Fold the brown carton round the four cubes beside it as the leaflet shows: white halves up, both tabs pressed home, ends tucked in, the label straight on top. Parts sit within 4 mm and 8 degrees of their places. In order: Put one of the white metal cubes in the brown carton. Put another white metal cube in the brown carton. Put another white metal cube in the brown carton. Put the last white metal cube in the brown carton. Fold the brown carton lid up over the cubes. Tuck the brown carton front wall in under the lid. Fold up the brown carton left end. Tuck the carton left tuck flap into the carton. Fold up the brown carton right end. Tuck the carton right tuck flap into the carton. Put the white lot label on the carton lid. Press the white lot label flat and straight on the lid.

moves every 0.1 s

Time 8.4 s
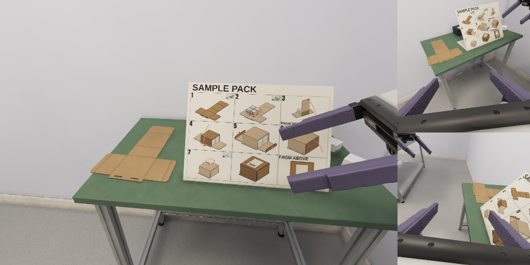C529 R536547315416549523526499597128e625574269 L420550274548552570585493447128e378574182 E480529

R500500500500500500460
R503494499500501500460
R509485497499501499460
R516473495499502498500
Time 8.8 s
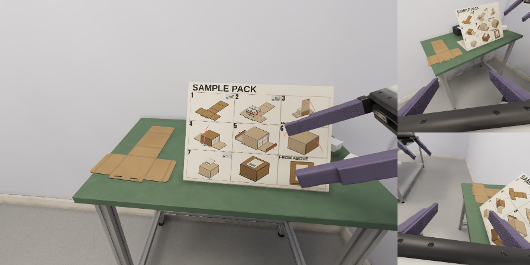C529 R538543314417550524527500596123e626572270 L420550274548552570585493447128e378574182 E480529

R521462493498503497500
R524456492498503497472
R525455493498503497500
R527458494498504497500
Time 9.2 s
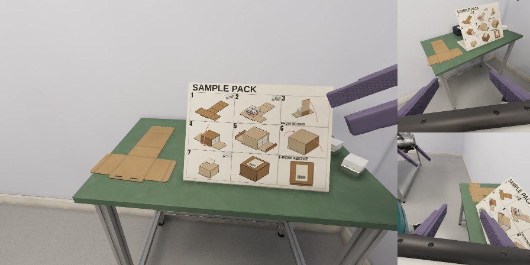C529 R549524311420554526532501595084e629556273 L420550274548552570585493447128e378574182 E480529

R528461497497504496500
R530466501497505496500
R533471505497506495500
R536477509497506494500
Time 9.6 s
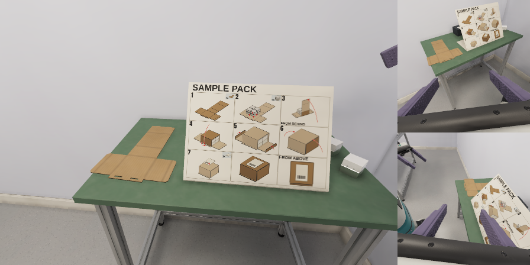C529 R563509312427561530540503592084e631540273 L420550274548552570585493447128e378574182 E480529

R538482512496507494500
R533488514496507495500
R524495512498505496500
R519499511498504496500
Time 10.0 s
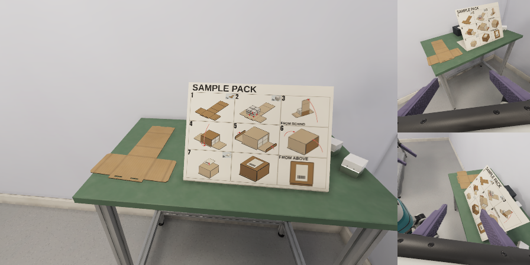C529 R576505317433567532547504588084e630531272 L420550274548552570585493447128e378574182 E480529

R518499510498503496500e501488490
R518498510498504496500e501484487
R526498514498506496500e501480482
R538502523496507494500e498471480
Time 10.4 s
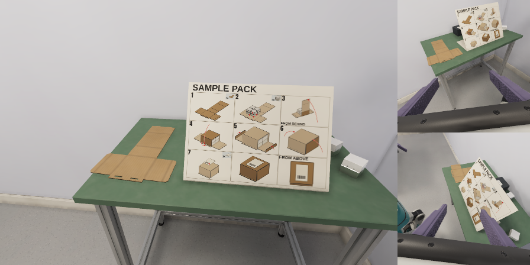C529 R586504323440572534553505585084e631523267 L420550274548552570585493447128e378574182 E480529

R545504527495509492500e494467481
R544508527495509492500e490466486
R540512526496508492500e489470490
R537517526497508493500e490477495
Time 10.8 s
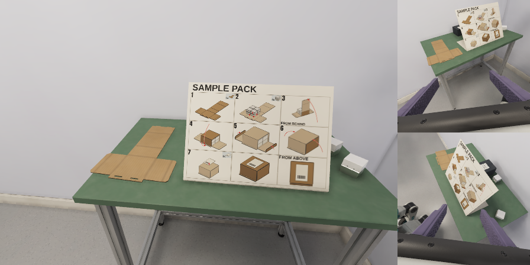C529 R605508334452581534563505577084e627509260 L420550274548552570585493447128e378574182 E480529

R532522525497507494500e493488503
R527527524497506494500
R522533524497505495500
R518538522498505496500
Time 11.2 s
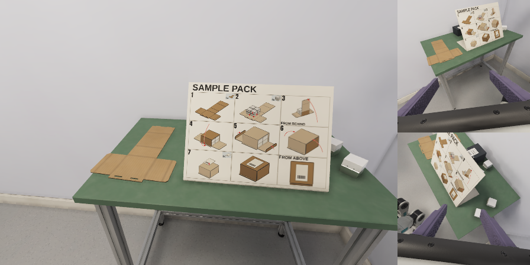C529 R616520344461585534570504571084e625507263 L420550274548552570585493447128e378574182 E480529

R514543521499504497500
R510546519499503497500
R508549519499502497500
R507549519499502498500
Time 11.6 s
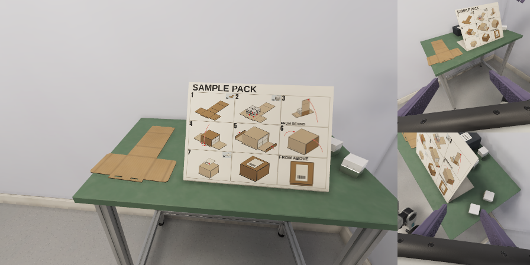C529 R621541353466588534573502569084e629518266 L420550274548552570585493447128e378574182 E480529

R507550518499502498500
R507550518499503498500
R507549518499503498500
R507549518498502498500
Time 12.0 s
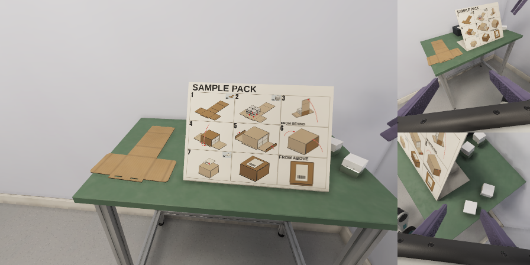C529 R623563361469589534575501566084e631530269 L420550274548552570585493447128e378574182 E480529

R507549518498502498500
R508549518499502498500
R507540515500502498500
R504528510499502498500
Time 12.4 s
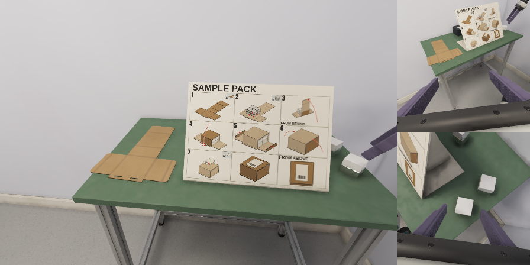C529 R626582367472590533577500564084e631537273 L420550274548552570585494447128e378574182 E480529

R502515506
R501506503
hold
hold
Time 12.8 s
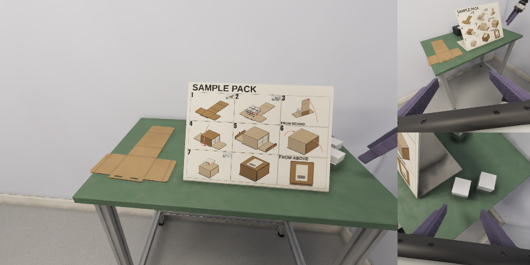C529 R627585369473591532577500563084e630540275 L420550274548552570585493447128e378574182 E480529

R499499501501500500484
R492499507502501502500
R483499514504503503500
R473500523507505505500
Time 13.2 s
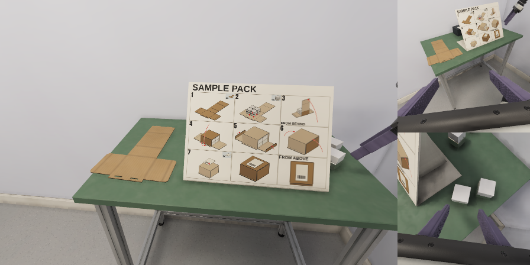C529 R621585373472588537579500561067e630540275 L420550274548552570585493447128e378574182 E480529

R468499529509506506500
R472499525508505506500
R481499517505503504500
R492499508503501502500
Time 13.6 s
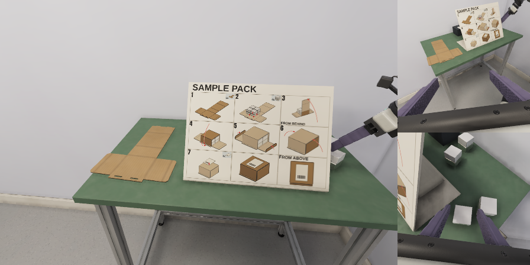C529 R611584382468582547583500556068e630542276 L420550274548552570585494447128e378574182 E480529

hold
R500500501
hold
hold
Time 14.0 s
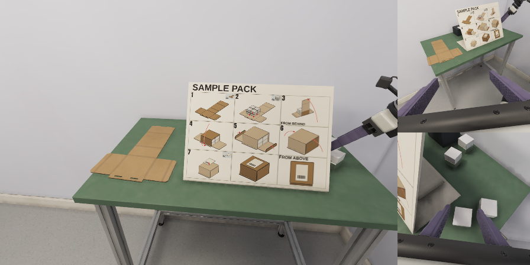C529 R611585382468582548583500556068e630542276 L420550274548552570585494447128e378574182 E480529

R500506500
R500513500500500500496
R500519500
R500521500500499500500
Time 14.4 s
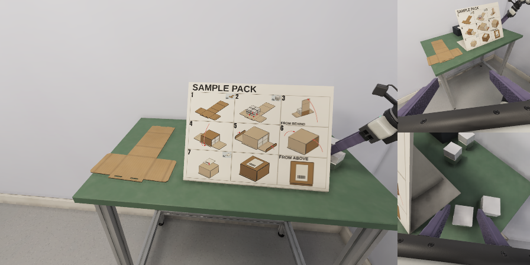C529 R611590382468582548583500556068e630541275 L420550274548552570585493447128e378574182 E480529

R500521500
R500519500
R500513500
R500508500
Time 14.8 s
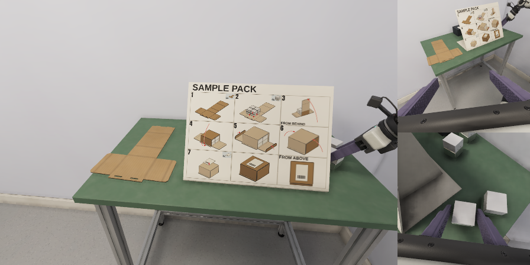C529 R611598382467582547582500557064e630541275 L420550274548552570585493447128e378574182 E480529

R500504500
hold
hold
R500500500500500500479
hold
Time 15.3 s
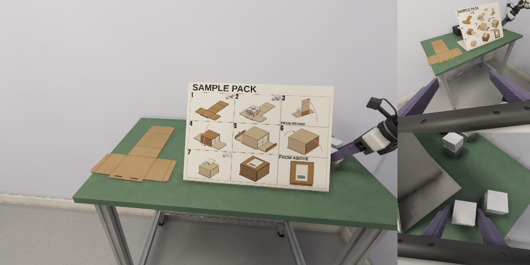C529 R611599382467582547582500557064e630541275 L420550274548552570585493447128e378574182 E480529

hold
hold
hold
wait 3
R499492500
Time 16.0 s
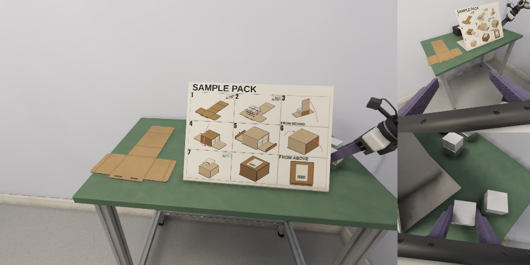C529 R611598382467582548583500557050e630541275 L420550274548552570585493447128e378574182 E480529

R499482500
R500470500
R501463500
R501460500
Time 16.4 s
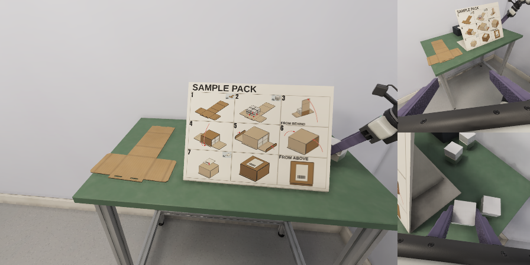C529 R611587382468582547582500557050e630542276 L420550274548552570585493447128e378574182 E480529

R500461500e496513512
R500462500e492513516
R499463500e489512521
R499471500e490507518
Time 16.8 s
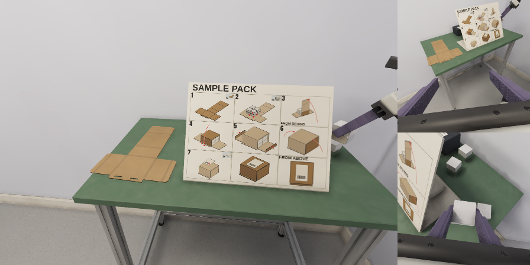C529 R611571382467582547582500557050e626548282 L420550274548552570585494447128e378574182 E480529

R500481501e493502511
R500491501
hold
hold
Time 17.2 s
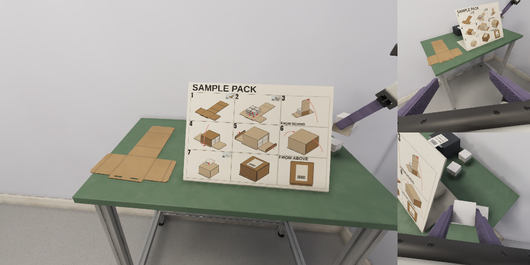C529 R611566382468582547583500557050e624548286 L420550274548552570585494447128e378574182 E480529

hold
R505495489500497500500
R510491476500494500500
R513487464500490500500
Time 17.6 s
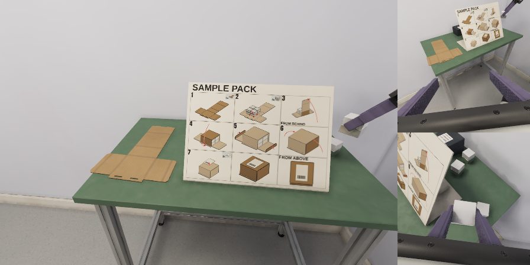C529 R613564376465582545579500562050e627546281 L420550274548552570585493447128e378574182 E480529

R511486458500487500500
R506486458500487500500
R499488461500488500500
R491492466500488500500
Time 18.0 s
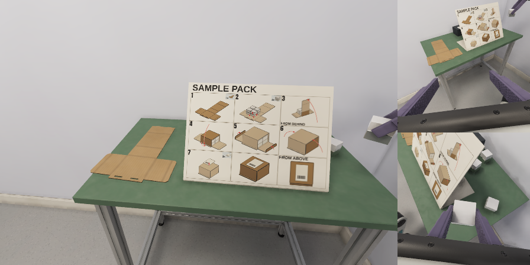C529 R615559359457582538566499575050e633530264 L420550274548552570585493447128e378574182 E480529

R484494470499489500500
R475496475499490500500
R468498480499491500500
R460500486500491500500
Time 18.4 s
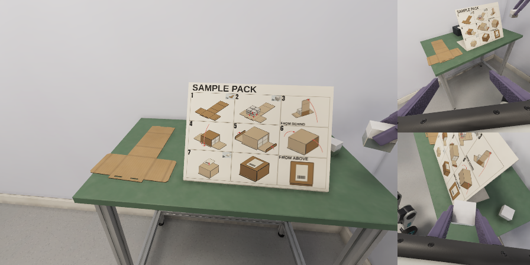C529 R603558349453582531554500584050e634526257 L420550274548552570585493447128e378574182 E480529

R453502490500492501500
R447504493500493501500
R444504494500493500500e500510512
R443504495500493500500
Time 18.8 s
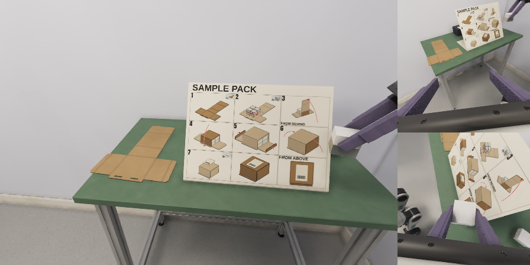C529 R580560345450583526545499589050e634528259 L420550274548552570585494447128e378574182 E480529

R443504496500494501500
R444505495500494501500
R444505495500493501500
R444505496500493501500
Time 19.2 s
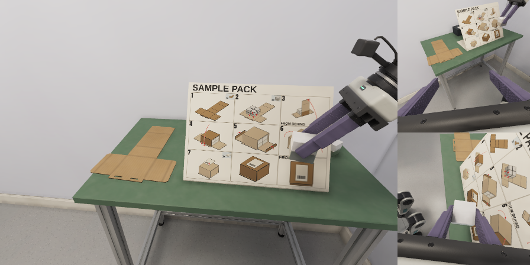C529 R555562343447583520536500593050e631537272 L420550274548552570585494447128e378574182 E480529

R443505496500493501500
R443504496500494501500
R443504496500494501500
R444505498500494500500
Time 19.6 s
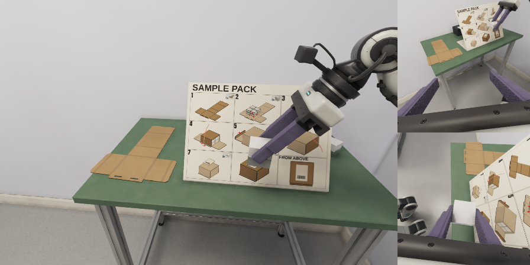C529 R530565341445582515527500596050e617554294 L420550274548552570585494447128e378574182 E480529

R445506500500494500500
R445506503500495501500
R446507506500496501500
R447507509500497501500
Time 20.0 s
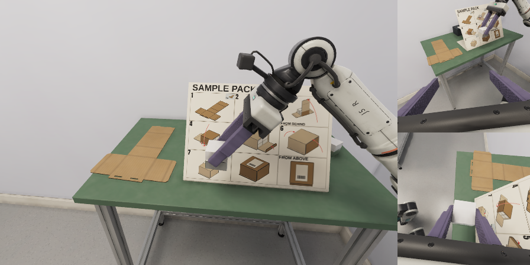C529 R506568343445583511520501598050e598559309 L420550274548552570585494447128e378574182 E480529

R448508511501498501500
R448508514501498501500
R449509517
R450510521
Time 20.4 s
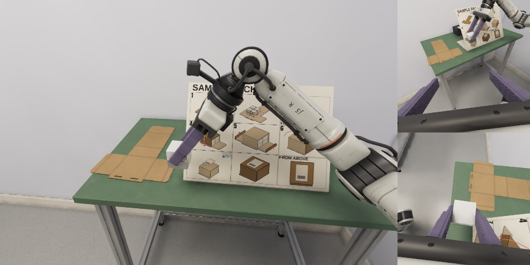C529 R483572349444583509517500599050e579560317 L420550274548552570585494447128e378574182 E480529

R450510523501500501500
R450510525
R451510525
R451511525
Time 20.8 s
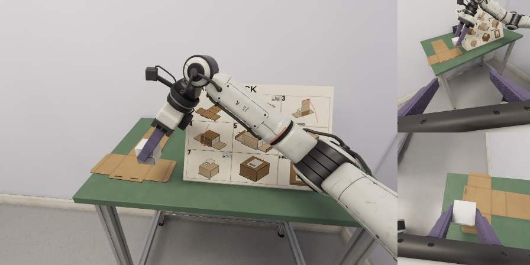C529 R461577359444582509517500599050e559557320 L420550274548552570585494447128e378574182 E480529

R451510526
R453510526
R456509524
R465507519
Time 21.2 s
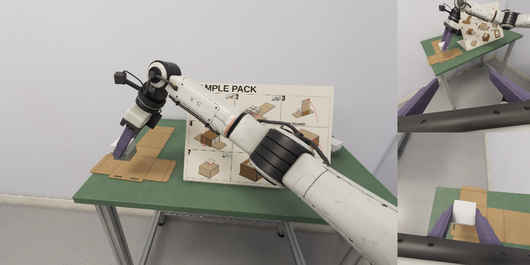C529 R440581368444582509516501599050e536550318 L420550274548552570585494447128e378574182 E480529

R477505514
R490503509
R498501504500500501500
hold
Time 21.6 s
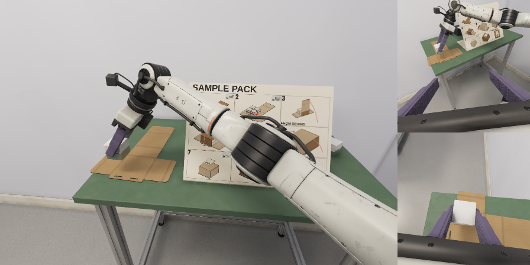C529 R436582371444582509517500599050e527546315 L420550274548552570585494447128e378574182 E480529

hold
hold
hold
R501502501
R501506500
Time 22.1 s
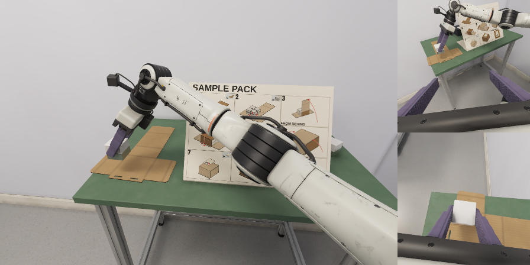C529 R436583371443582509517500599050e527546315 L420550274548552570585493447128e378574182 E480529

R501512500
R500517500
R500520500
R500521500
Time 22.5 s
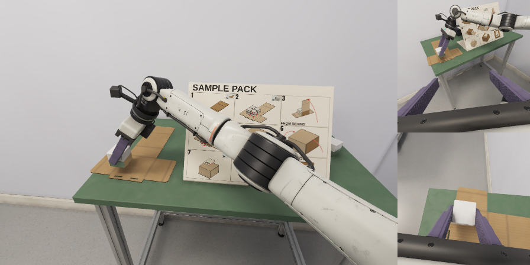C529 R436591371443582509517500599050e528550315 L420550274548552570585493447128e378574182 E480529

R500519500
R500516500
R500510500
R501505499
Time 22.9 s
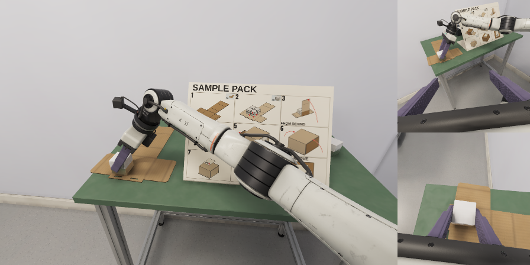C529 R436597371443582509517500599050e529554315 L420550274548552570585493447128e378574182 E480529

R501502499
hold
hold
R500500500500500500512
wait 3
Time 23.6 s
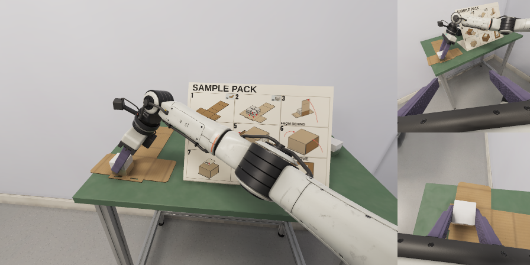C529 R436598371443582510517500599050e529555315 L420550274548552570585494447128e378574182 E480529

hold
R500500500
R500499500500500500512
R500492500
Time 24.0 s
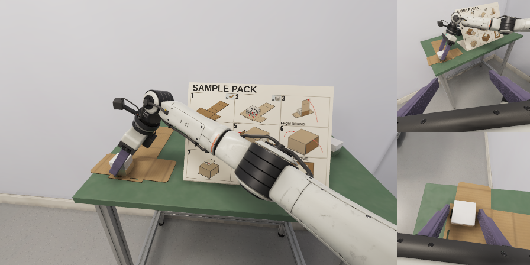C529 R436598371443582509517500599074e529555315 L420550274548552570585493447128e378574182 E480529

R500484500
R502476498
R505470495500500498500
R513473487499500496500
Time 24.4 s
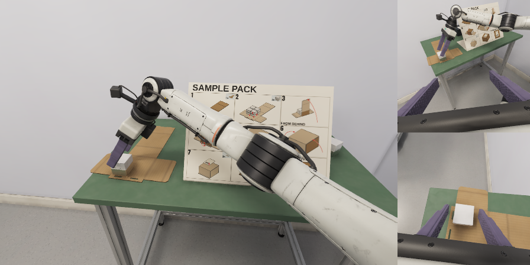C529 R437588370444582510517500599074e530550316 L420550274548552570585493447128e378574182 E480529

R521479478499500494503
R529485472498500492500e525504507
R532488467498500491500e524505506
R533489466498500491500
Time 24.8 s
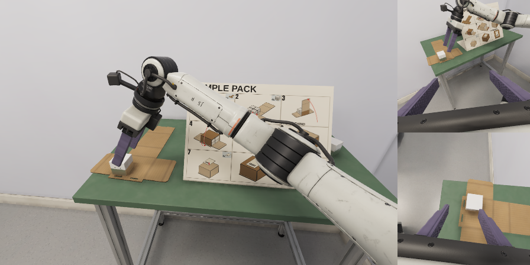C529 R448580359453588509517499599074e540550319 L420550274548552570585493447128e378574182 E480529

R532490467497500491500
R525492475497499493500
R517495483498499495500
R508498491
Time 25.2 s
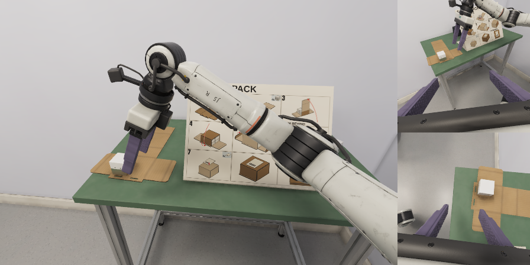C529 R459576349461592507517499599077e547550321 L420550274548552570585493447128e378574182 E480529

hold
hold
R500500500
hold
hold
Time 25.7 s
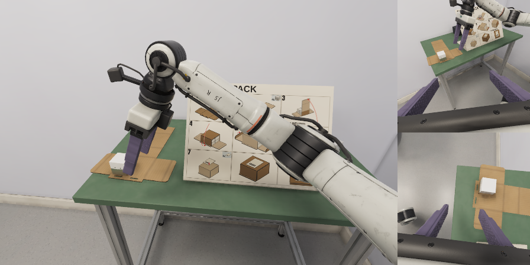C529 R460576347463593506517500599077e547550321 L420550274548552570585493447128e378574182 E480529

R500499500 L500499500
R500495500e499495500 L500494500e500494500
R500488500e499488500 L500488500e501488500
R500483500e499482500 L500483500e501483500
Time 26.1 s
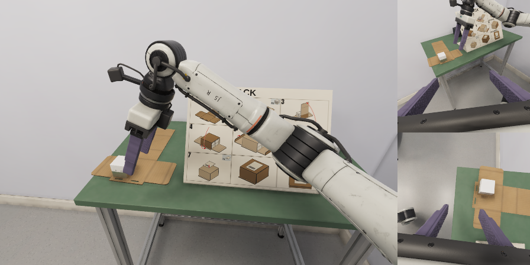C529 R460576347463593506517500599077e547550321 L420550274548552570585493447128e378574182 E480529

R500478500e499478500 L500478500e499478500
R500474500e498475500 L500473500e497473500
R500474500e498476500 L500474500e498474500
R500478500e499478500 L500478500e500478500
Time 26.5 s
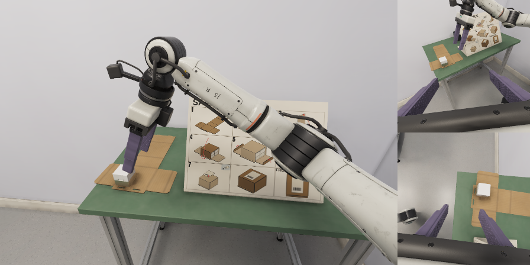C529 R460574347463593506517500599077e546549321 L420548274548552570585494447128e377572182 E480529

R500480500e500479500 L500480500e501481500
R500478500e500478500 L500478500e500479500
R500478500e500478500 L500478500e500478500
R500479500e500478500 L500479500e500479500
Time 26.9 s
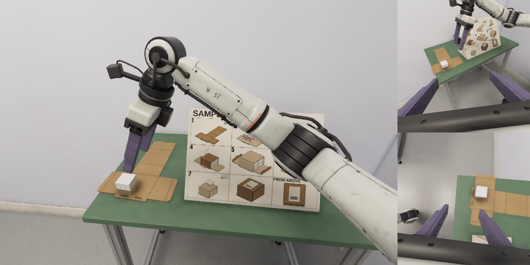C529 R460574347463593506517500599077e546550321 L420548274548552570585493447128e377573182 E480529

R500480500e500479500 L500480500e500480500
R501480500e500480500 L500481500e500481500
R501481500e500481500 L500481500e500481500
R500481500e499481500 L500481500e500481500
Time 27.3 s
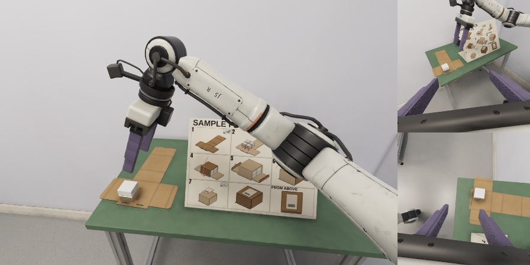C529 R460574347463593506517500599077e547550321 L420548274548552570585494447128e377573182 E480529

R500482500e499481500 L500481500e500482500
R500482500e499481500 L500481500e500482500
R500483500e500482500 L500483500e501483500
R500486500e500484500 L500487500e503487500
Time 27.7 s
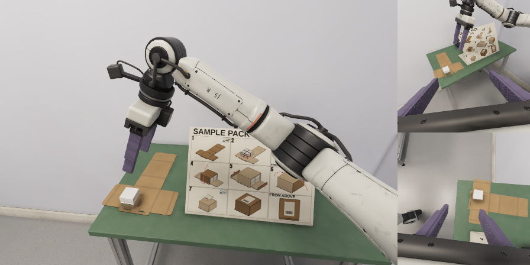C529 R460575347463593506517500599077e546550321 L420549274548552570585493447128e377573182 E480529

R500492500e501489500 L500492500e503493500
hold
hold
hold
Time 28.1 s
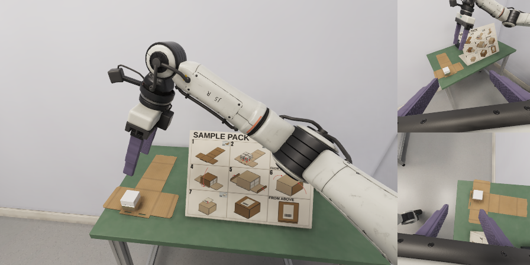C529 R460576347463593506517500599077e547550321 L420550274548552570585493447128e378574182 E480529

hold
hold
B503500501
B511500506
